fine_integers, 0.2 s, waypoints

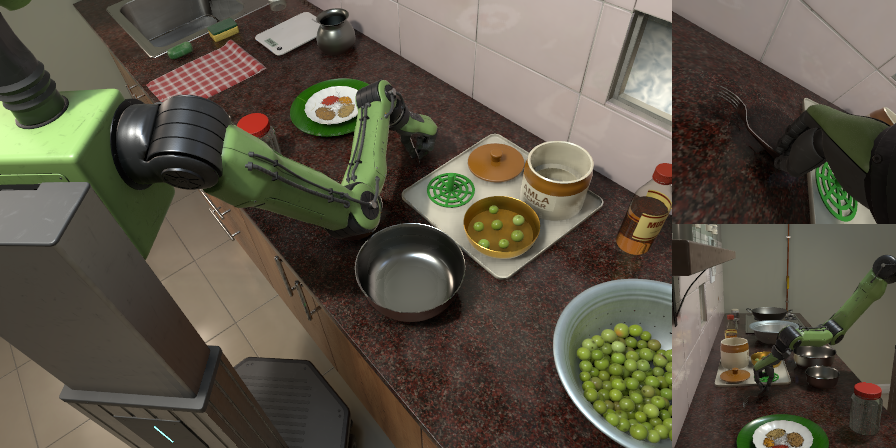R 516 -452 25, -4 4 -100, 43 -90 -5, 0, tips 16 38 124, 23 51 125, 6 49 125, -10 41 58. Base. Camera -431 -501 894, 63 19 -76, 13 -98 -15
51627,-45227,2498,-30176,-6837,420,0,1563,3821,12409,2347,5141,12478,650,4886,12535,-1002,4123,5803,0,0,0

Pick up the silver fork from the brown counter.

51912,-45000,5578,-30297,-7273,607,0,1642,5779,11596,2047,4141,12078,450,3786,11935,-1002,4202,5641,-1,0,-1
